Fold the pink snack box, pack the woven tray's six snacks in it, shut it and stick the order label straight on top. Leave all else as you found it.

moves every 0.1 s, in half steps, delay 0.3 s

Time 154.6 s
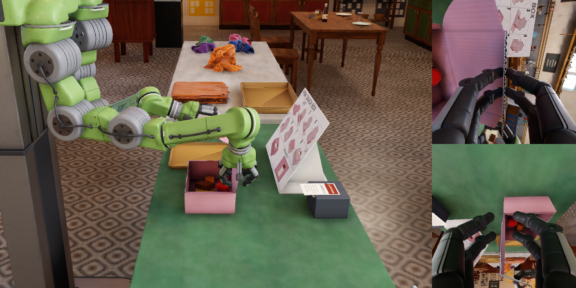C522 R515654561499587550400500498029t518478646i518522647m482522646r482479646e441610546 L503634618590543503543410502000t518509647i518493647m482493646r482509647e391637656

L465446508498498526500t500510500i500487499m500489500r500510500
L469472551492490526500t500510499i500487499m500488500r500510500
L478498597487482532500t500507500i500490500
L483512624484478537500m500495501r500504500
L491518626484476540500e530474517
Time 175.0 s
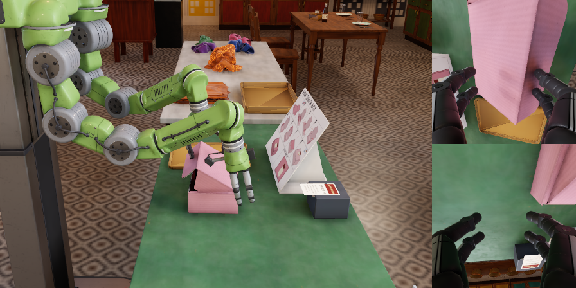C522 R521664558522597507495494600070t518457647i518543646m482543647r482457646e434627556 L492656614518598500402518498092t518555647i518447647m482447647r482557646e416624644

Lt500496500r500497500
hold
hold
L497500500
hold
R490496499499498499500 L500506500500500497500t501498501
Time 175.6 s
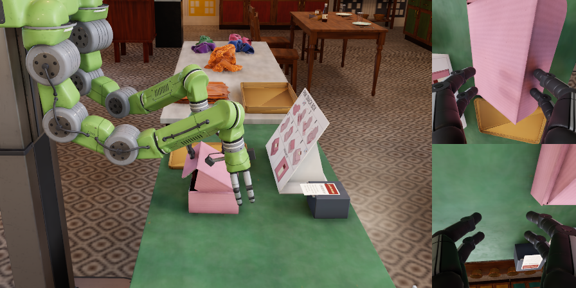C522 R521664558522597507495494600070t518457647i518543646m482543647r482457646e434627556 L492656614518598500402518498090t518554646i518447647m482447647r482554646e416624644

R467488494496490493500 L503522500500500494500
R447482489491484489500 L506538500500500492500
R439480486490480488500 L507544498501500490500
R437482488490480490500 L504544498
R436482486490478490500 L501544499500500494500t499498500
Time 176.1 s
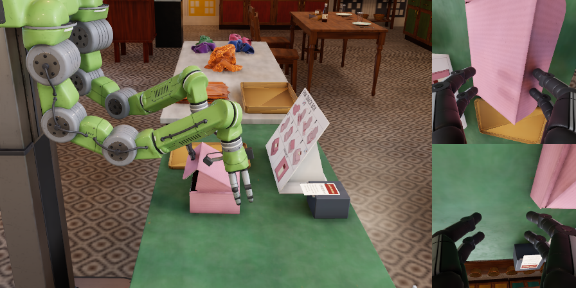C522 R517663557525597506491497600070t518457647i518543646m482543647r482457646e427629556 L493659614520598500402520498090t519553647i518447647m482447647r482553646e415627645

R434480485488478489500 L497542500t499499500
R433480484487478488500 L497532500
R442482486488482489500 L497522500
R466490493494490495500 L499510501
R489496498
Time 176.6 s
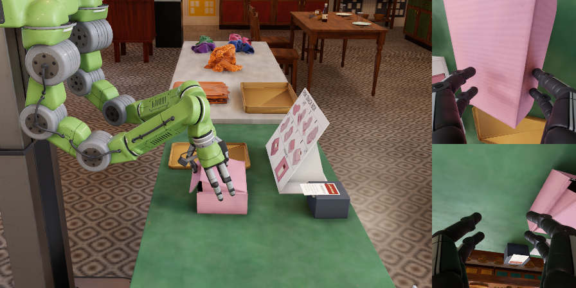C522 R501658553534594502473508596070t518457647i518543646m482543647r482457646e408633557 L494670614524597500403524498089t518552647i518447647m482447647r482553646e412633646

hold
hold
Lt500499500
R496498502 Lt500499500
R494498503
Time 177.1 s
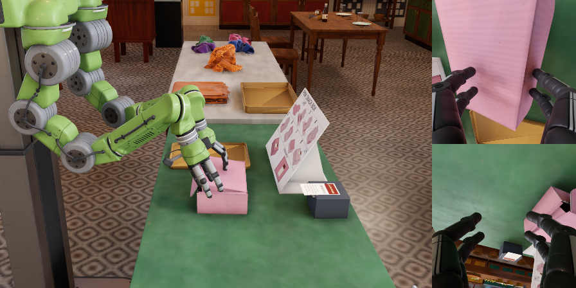C522 R496656552538593501467513594070t518457647i518543646m482543647r482457646e404634557 L494672614524597500403524498089t518553647i518447647m482447647r482553646e412634646

hold
hold
hold
L487494499500502500500t501500500
L472482498500504500500
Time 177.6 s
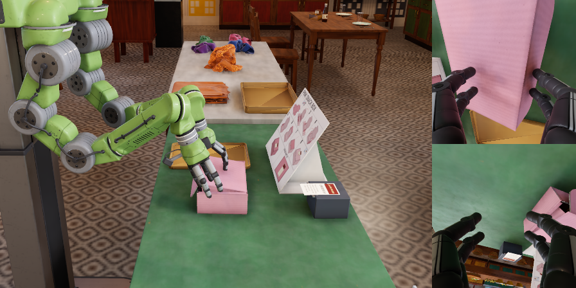C522 R495656552538593501467513594070t518457647i518543646m482543647r482457646e404634557 L494672614524597500403524498090t518553647i518447647m482447647r482553646e412634646

L460462498
L459438500
L466414501t499500500
L479400499
L499398499502500504500
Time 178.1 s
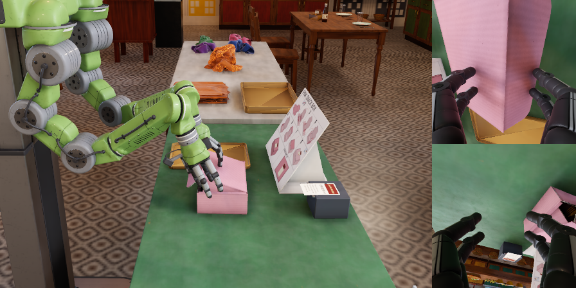C522 R495656552538593501467513594070t518457647i518543646m482543647r482457646e404634557 L487665613525597499403525500090t519553647i518447647m482447647r482553646e408632647

L514404500502500510500
L530418500500500511500
L534436502499500510500
Re500502500 L523464502500500506500e528454491
L507486501
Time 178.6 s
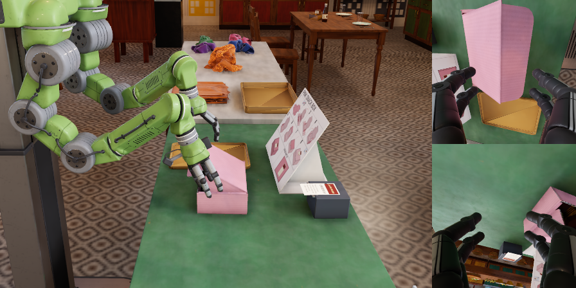C522 R495656552538593501467513594070t518457647i518543646m482543647r482457646e404634557 L488641613520598500402520501090t518553647i518447647m482447647r482553646e415617644

hold
hold
R545516501508496500500 L493534502500500497500
R595532501514492500500 L489570500500500494500
R622538499517492499500 L486590500
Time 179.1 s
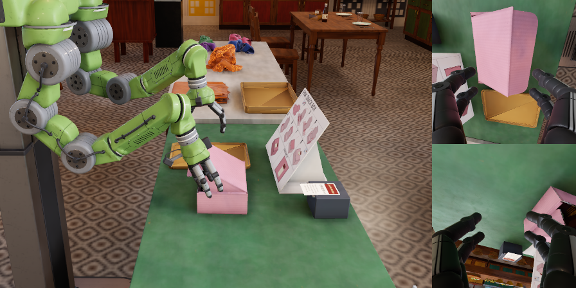C522 R495656552538593501467513594070t518457647i518543646m482543647r482457646e404634557 L491637613517598500402517501090t518553647i518447647m482447647r482553646e418611643

R622538499518492498500 L489582500500500497500
R617536501520492497500 L489552500500500497500
R613536505520494497500
R603542525511502497500
R591552547503510497500
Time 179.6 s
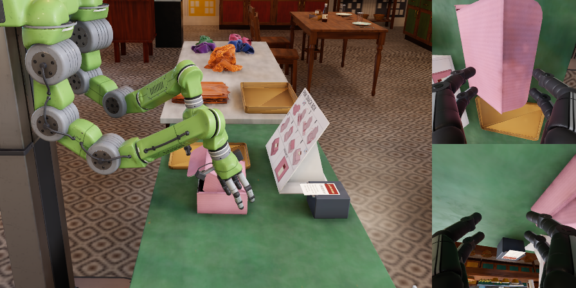C522 R523666552536592517460499592070t518457647i518543646m482543647r482457646e427632552 L489655613521598500402521501090t518553647i518447647m482447647r482553646e413626645

R580560567496514499500
R575564575493518499500
R572566581492520500500
R560560576492522503500 L499500501
R507522551496526510500
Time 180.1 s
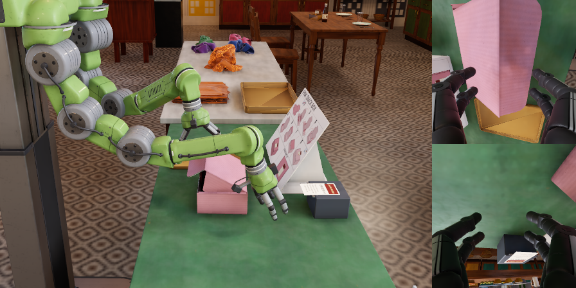C522 R547680564536592517468496594070t518457647i518543646m482543647r482457646e447625556 L488655613521598500402521501090t518553647i518447647m482447647r482553646e412626645

R445484520501530517500
R404458497504532523500
R396452491505530524500
R430466492505520518500
R472488498
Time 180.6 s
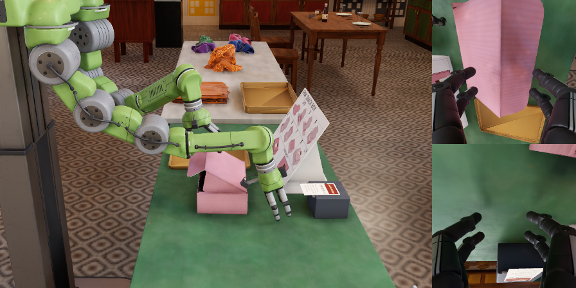C522 R544684574528596507491496599070t518457647i518543646m482543647r482457646e449623563 L488655613521598500402521501090t518553647i518447647m482447647r482553646e412626645

hold
hold
R499498501500500500500
hold
L494496500
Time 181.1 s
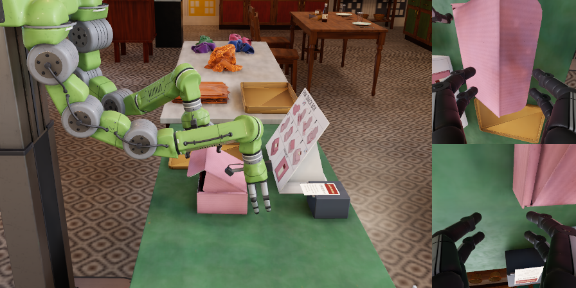C522 R536680573521598507500493600070t518457647i518543646m482543647r482457646e445625562 L488655613521598500402521501090t518553647i518447647m482447647r482553646e412626645

L494496500
hold
hold
hold
hold
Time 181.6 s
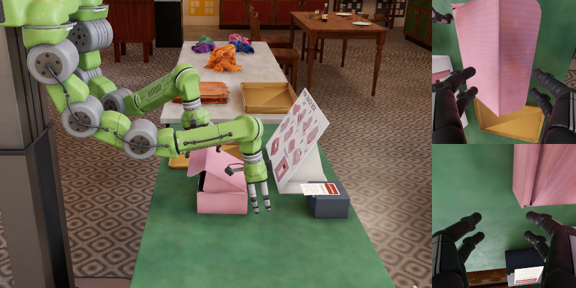C522 R535680573521598507500493600070t518457647i518543646m482543647r482457646e445625562 L488655613521598500402521501090t518553647i518447647m482447647r482553646e412626645

R486506506 L503510500
R478512512 L507522498
R479512511 L508526500
R487504505 L508522500
L511520500
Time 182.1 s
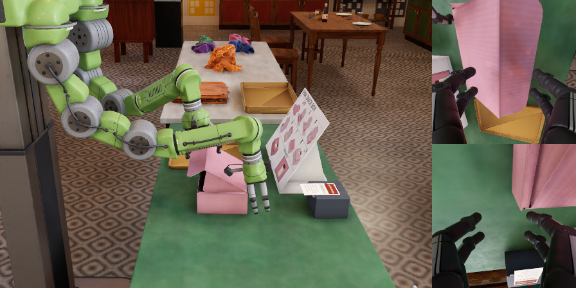C522 R533682574521598507500493600070t518457647i518543646m482543647r482457646e443626563 L489657613521598500402521501090t518553647i518447647m482447647r482553646e413627645

Ri500500501 L513520501
R497498500 L518520501
L523520502
L526518502r500500501
L526514502
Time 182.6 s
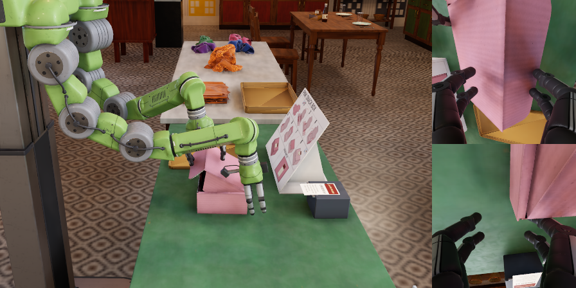C522 R532682575521598507500493600070t518457647i518543647m482543647r482457646e442627563 L492663613520598500402520500090t518553647i518447647m482447647r482553646e415629644

R497498500500500500500 L516506501
L506500500t501498500
Lr500498500
Lr500497500
Ri500500499 L501500501
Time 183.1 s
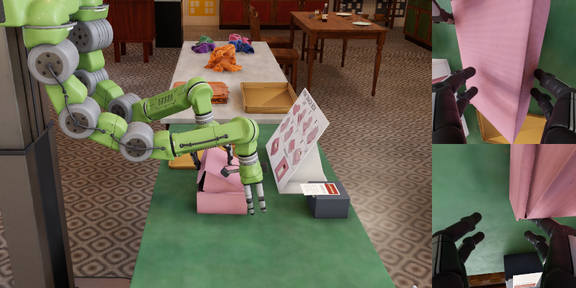C522 R532682574521598507501493600070t518457647i518543647m482543647r482457646e442627563 L497666613520598500402520501092t518555646i518447647m482447647r482555647e418630643

L510504501500502500500t500497501r500497500
L520508502499502504500r500497500
Re503502500 L520512502500502511500t500496501e534478493
L513514501499500518500r500496500
L506516500501500520500
L500516500501500520500
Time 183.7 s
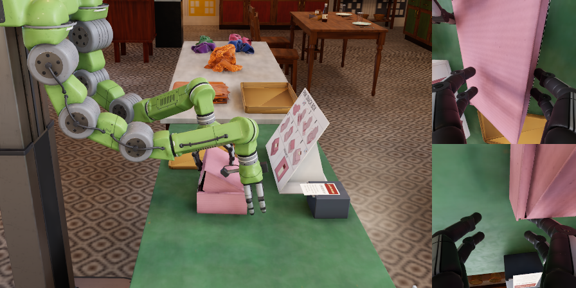C522 R532682574521598507501493600069t518457647i518542646m482543647r482457646e442627563 L500667613518598499402518502091t519554647i518447647m482447647r482554646e422628642

Ri500502500 L492514500500500514500t499497500r500497501
L482516502500500511500m500501500
L470516502500500511500
Ri500502501 L465510503i500505501m500505501
L472508501499500507500t500497499i500508501m500508501
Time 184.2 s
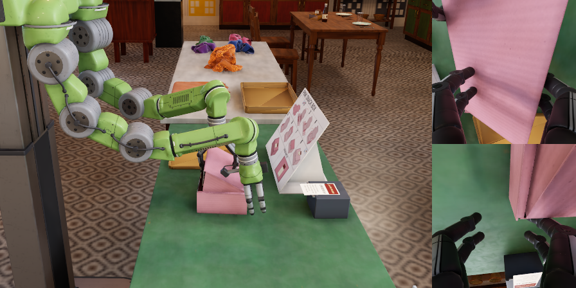C522 R532682574521598507501493600069t518457647i518542646m482543647r482457646e442628563 L500670613504600500400504502093t518553647i518444646m482444646r482553647e428624641

L482508499i500509501m500510501r500498500
Ri500499500 Li500511501m500511502
L492508500i500511501m500511502r500499500
Lt501503501i500507502m500507503r500504500
L490508502500502506500t501510501i500500503m500501503r500511500
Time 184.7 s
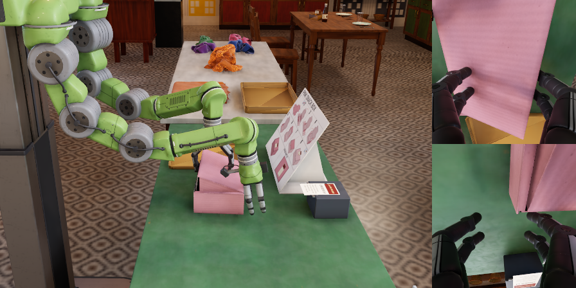C522 R532682574521598507500493600071t518457647i518544647m482543647r482457646e442628563 L496671613501600500400501502094t518552646i518442646m482442645r482552647e425625642

L489508503500504506500t501513500i500497502m500499502r500513499
L489508503t500509499i500496501m500498501r500508499
L490508502t500503500i500497501m500498501
L492506500i500497500m500498500
R500498497 L492502500m500499500
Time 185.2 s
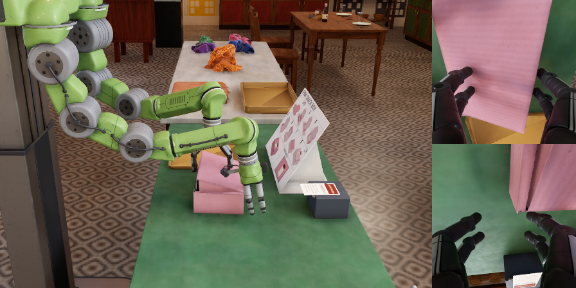C522 R532682574521598507500493600071t518457647i518543647m482543647r482457646e442628563 L495671613500600500400500504107t519563647i518440648m482440648r482563647e425625642

R508484480 L489496500500500506500m500499500
R512468461 L486488500502500507500i500499500
R506454453 L477480501500500508500
R493448452 L467474500500500511500i500500499m500500499
R487446452 L455470501500500511500
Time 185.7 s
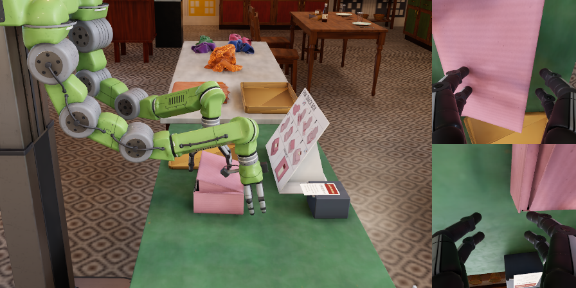C522 R533680572521598507500493600071t518457647i518543647m482543647r482457646e443626561 L494670614499600500400499504112t519564647i518436647m482436647r482564646e425624642

R484448455 L442472503500500511500
R476454461496496499500 L436474503500500511500
R465460467496492496500 L439478503502500510500
R448472479493488493500 L453490503500500508500
R437478485490484490500 L468506502500500508500
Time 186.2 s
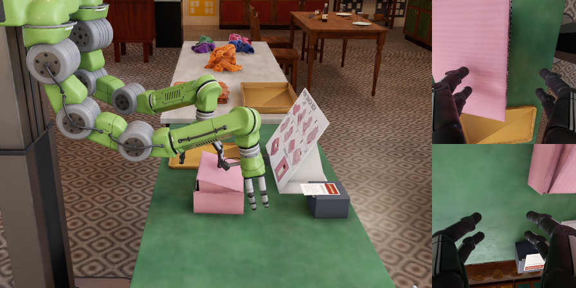C522 R531668560522597507500493600071t518457647i518543647m482543647r482457646e442624556 L483664614490600500401490504112t519564647i518436647m482436647r482564646e419619644

R430482489487482491500 L480524501
R430482489487482491500 L490536502500500506500
R430484489490482490500 L496542502
R430484489490482490500 L499538501
R430484489488482492500 L497532500
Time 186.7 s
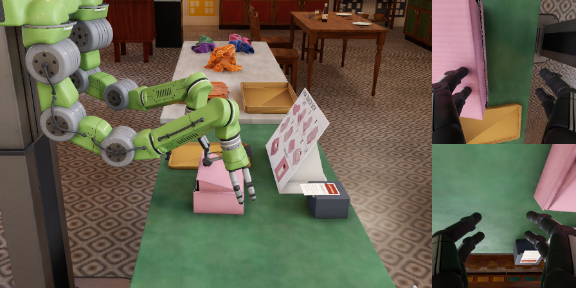C522 R517661554529596502487501599071t518457647i518543647m482543647r482457646e426630556 L474665614485599501401485504113t519564647i518435646m482435646r482564646e415619645

R435484491488482492500 L497524500
R457490496493488493500 L499514501
R482496499 L499506501
hold
hold
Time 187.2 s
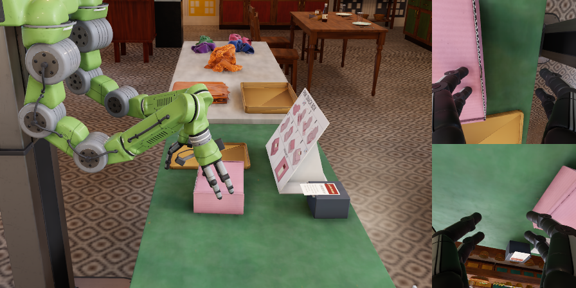C522 R501656551538593499473512595071t518457647i518543647m482543647r482457646e408634557 L474672614483599500401483504112t519564647i518436646m482437647r482564646e415624645

hold
Lm500498500
R516500512491490495500t500505500i500495500m500494500r500506500 L497488500t500505500i500494500m500492500r500505500
R548504537477472484500t500511500i500489500m500489500r500511500 L497460500t500510500i500487500m500485499r500510500
R573506557467458477500t500512500i500488500m500488500r500512500 L511448527496502502500i500490500m500489500
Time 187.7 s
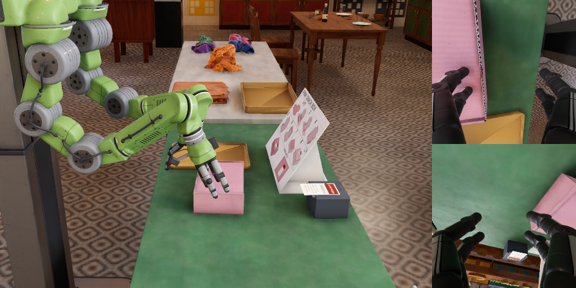C522 R500656551538593499472513595071t518457647i518543647m482543647r482457646e408634557 L474672614484599500401484504111t519564647i518437647m482438647r482564646e415625645

R580504564462454473500t500512500i500488500m500488500r500512500 L532460571492506500500i500496500m500496500
R581502563462452470500t500512500i500488500m500488500r500512500 L546476606489508500500
R581504563462452470500t500505499i500493499m500493499r500506499 L553482619486508500500m500502500
R581504563462452470500t500515495i500478493m500479493r500521494 L553484619484508499500m500501500
R580506561462452470500t500502500i500497500m500497500r500503500 L555482617486508498500
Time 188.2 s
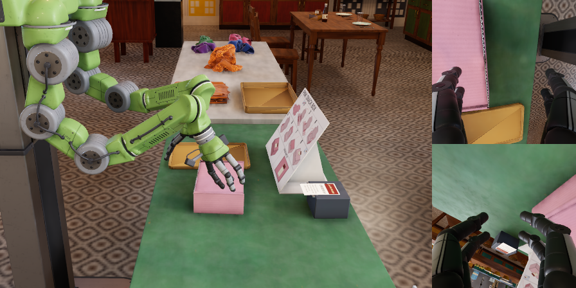C522 R515657562553584491451540577043t518471647i518530647m482529647r482471646e413637560 L478664623483599497402484507126t519574647i518425647m482424646r482574646e417618649

R580506558462452470500t500507498i500491497m500491498r500509498 L542486616489512500500
R580504558462452470500t500495502i500507503m500507503r500493503 L524492618494518503500
R581504560462452470500 L501498619499526507500
R581504560462450470500 L481504619503534508500
R562504545471462475500 L467506620504538507500
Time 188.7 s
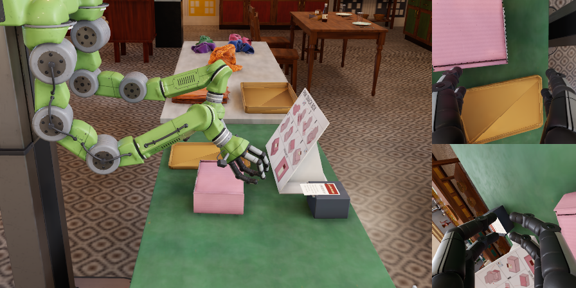C522 R538659577575566492440573534018t518482645i518516644m482516644r482484644e419638565 L491661653482597485403484518126t519574647i518426647m482426647r482574646e427611659

R529500522487480485500 L458504617506536503500
L450496615505532494500
R497496497500498497500 L443490614504528487500e454520523
Re503496500 L438486612504526484500e450532521
Re503488500 L437486611502526483500e454536520
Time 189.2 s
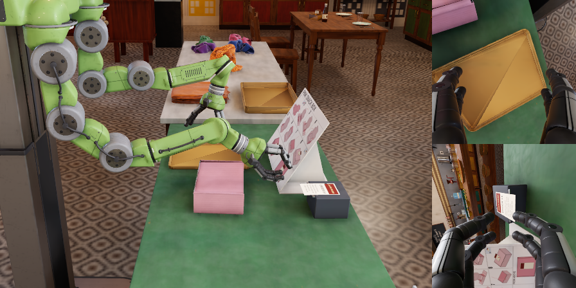C522 R553659588586550503450586498028t518478646i518522647m482521646r482478647e424638566 L485662684474596493413480545126t519574647i518426647m482426647r482574646e425605668

Re503484500 L438484612504526481500e458528521
Re501496501 L438490612502524483500e465530525
R499498499 L438486612502524483500
L438484612502526483500
L450488585502520486500
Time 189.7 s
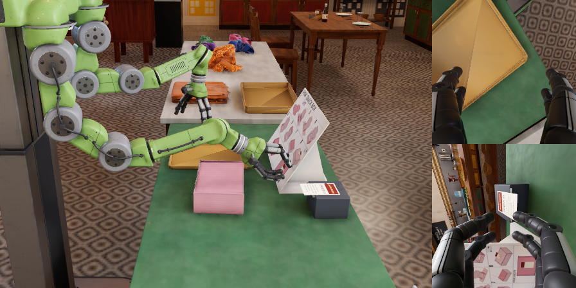C522 R553659588587550504450587498028t518478646i518522647m482522646r482478647e424637566 L470659714489599498424493564126t519574647i518426647m482426647r482574646e413613674

L473492543503510491500
hold
hold
hold
hold
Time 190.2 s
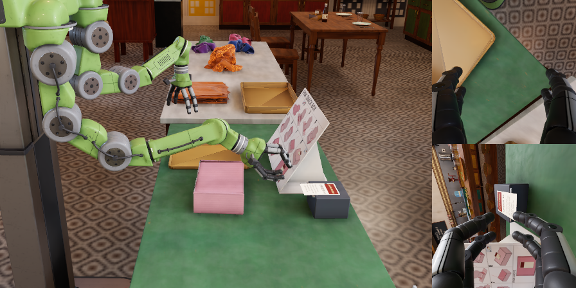C522 R553659588587550504450587498028t518478646i518522647m482522646r482478647e424637566 L460657735501600499434501575126t519574647i518426647m482426647r482574646e410614679

hold
R497498497 L500500497
hold
hold
hold
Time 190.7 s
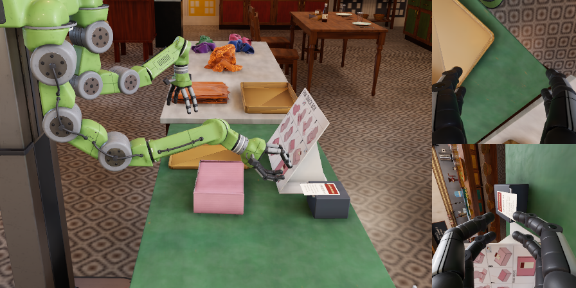C522 R553659588587550504450587498028t518478646i518522647m482522646r482478647e424637566 L460657735500600500434500575126t519574647i518426647m482426647r482574646e410614679

R516530498
R533564500
R535584500500498500500
R527580498 L500498497
R513552498
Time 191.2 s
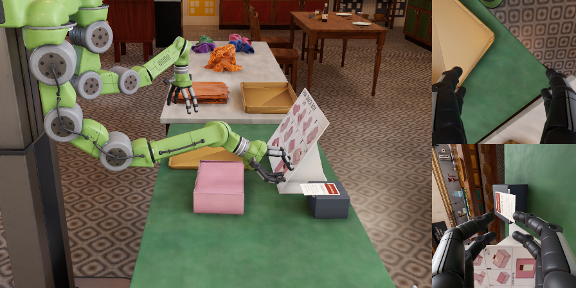C522 R556665588587550504450587498028t518478646i518522647m482522646r482478647e427637567 L460657734501600500434500575126t519574647i518426647m482426647r482574646e410614679

hold
R496500499
hold
hold
hold
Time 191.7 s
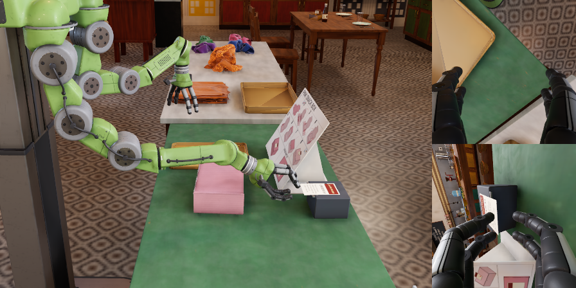C522 R560677588587550504450587498028t518478646i518522647m482522646r482478647e431637567 L460657734500600500434500575126t519574647i518426647m482426647r482574646e410614679

R501500499
L499498499
hold
hold
R524498498t500504500i500495500m500496500r500505500
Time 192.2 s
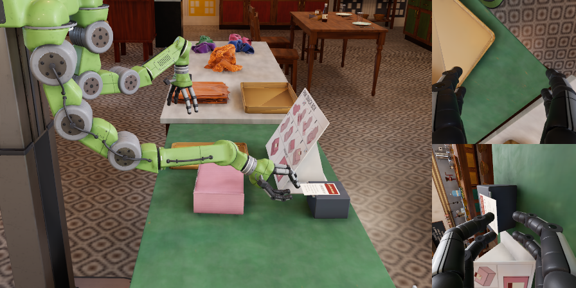C522 R561677588587550504450587498028t518478646i518522647m482522646r482478647e431637567 L460657734500600500434500575126t519574647i518426647m482426647r482574646e410614679

R548498498
R551498501t500504500i500495500m500496500r500505500
R535500500t500504500i500495500m500496500r500505500
R518498498t500504500i500495500m500496500r500505500
R506496497t500504500i500495500m500496500r500505500
Rt500504500i500495500m500496500r500505500
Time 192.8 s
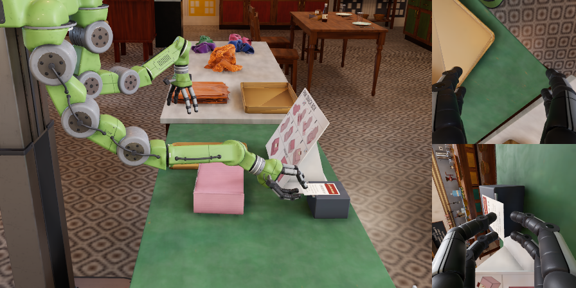C522 R569677588587550504450587498019t518482646i518517647m482518646r482483647e441632569 L460657734500600500434500575126t519574647i518426647m482426647r482574646e410614679

Rt500504500i500495500m500496500r500505500
Rt500504500i500495500m500496500r500505500
Rt500504500i500495500m500496500r500505500
R499496499t500504500i500495500m500496500r500505500
R499490499t500504500i500498500m500496500r500501500
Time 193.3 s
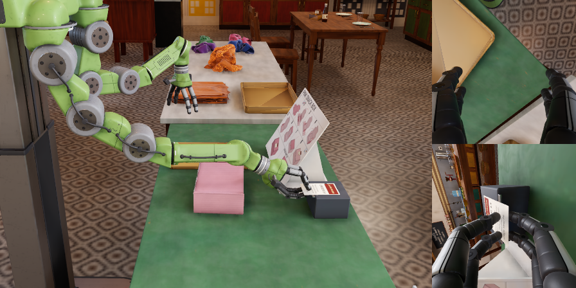C522 R571677588587550504450587498005t518489646i518510647m482512646r482490647e442631569 L460657734501600500434500575126t519574647i518426647m482426647r482574646e410614679

R499484499t501500500i500497499m500499500r500502499
R500476497t500505497i500489494m500491496r500510495
R504462498t500511494i500481490m500484492r500519490
R508448500t500515492i500477487m500479488r500523487
R511436500
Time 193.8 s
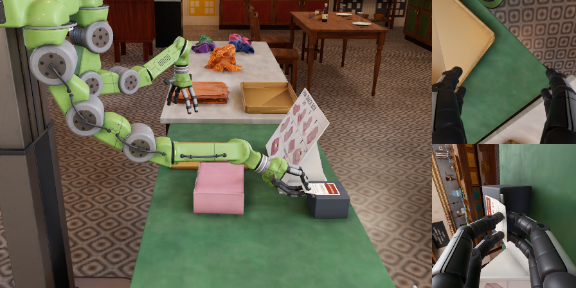C522 R571675588587550504450587498000t518492647i518507647m482508647r482493647e442631569 L460657734500600500434500575126t519574647i518426647m482426647r482574646e410614679

R511426500
R494416500i500480489r500520489
R468416505500502500500m500481490
R428446518500502503500
R396478529499504504500
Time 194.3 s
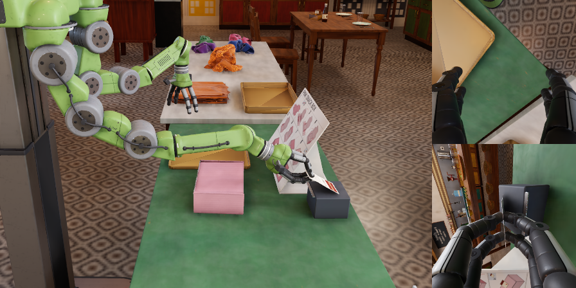C522 R574660589587550504450587498000t518494645i518504646m482507645r482496646e443627569 L460657734500600500434500575126t519574647i518426647m482426647r482574646e410614679

R379498535499504504500
R378500536500504503500
R378502536502504504500
R379504535500504506500
R379504535500504506500
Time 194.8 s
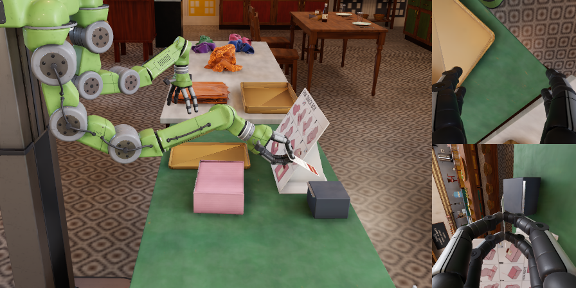C522 R551650595586552502448586499000t518494645i518505646m482507645r482496646e424635569 L460657734500600500434500575126t519574647i518426647m482426647r482574646e410614679

R378502534500504506500
R377502535499504504500
R379504535499504504500
R393518532499504504500
R413530525500504503500
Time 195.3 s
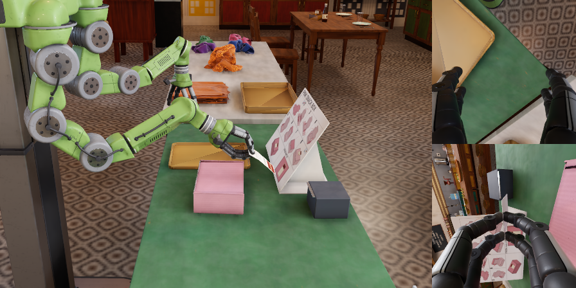C522 R520651604583555500445583501000t518494645i518505646m482507645r482496646e403639566 L460657734500600500434500575126t519574647i518426647m482426647r482574646e410614679

R447526513500502503500
hold
hold
hold
hold
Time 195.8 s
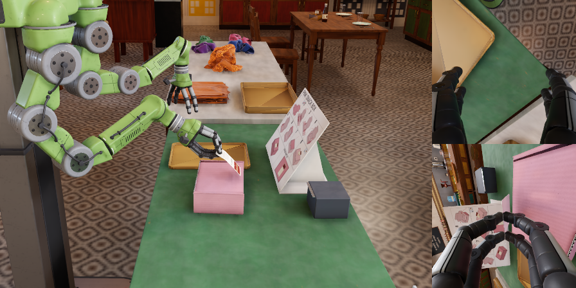C522 R499655610582557497443582502000t518494645i518505646m482507645r482496646e394640561 L460657734500600500434500575126t519574647i518426647m482426647r482574646e410614679

hold
R496498499
hold
hold
hold
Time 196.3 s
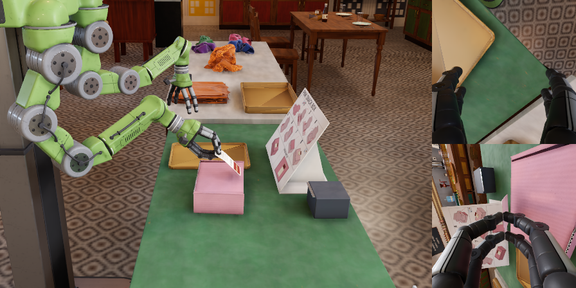C522 R499655610582557497443582502000t518494645i518505646m482507645r482496646e394640561 L460657734500600500434500575126t519574647i518426647m482426647r482574646e410614679

R496502499 L525498455500512500500
L551496413499524499500
R497504497 L564496390499530499500
R498504496 L564496390497528497500
R499504499 L564496390497528497500
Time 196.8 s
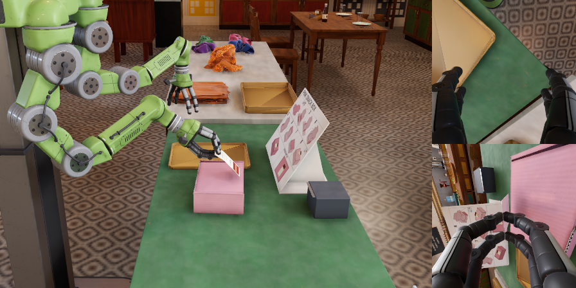C522 R499656611582557497443582502000t518494645i518505646m482507645r482496646e394640561 L464657729500600500438501579126t519574647i518426647m482426647r482574646e410614676

R499502499 L565498393496530499500
R497502500 L565498393496530499500
R496506499 L565498393496530496500
R496512499 L563496392496528496500
R493518499 L563496392497528497500
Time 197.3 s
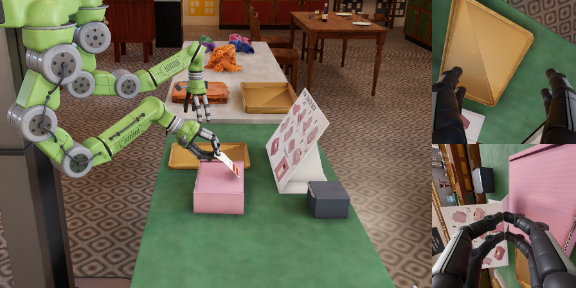C522 R499657610582557497443582502000t518494645i518505646m482507645r482496646e394641560 L481656701501600498461502592126t519574647i518426647m482426647r482574646e415615669

R484524499 L565496393497528497500
R477530498 L566496395496530496500
R474534498 L565496393496530496500
R476536499 L560498392497528497500
R480536501 L545512391497520497500
